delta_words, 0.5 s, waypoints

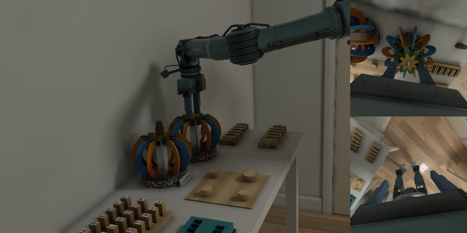R 601 111 1470, 0 100 0, 89 0 46, 110. L 30 370 1333, 0 100 0, 46 0 89, 49. Base. Camera 518, -2 27 96, 100 8 0

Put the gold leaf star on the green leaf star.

R right 0 L down 1 open 15
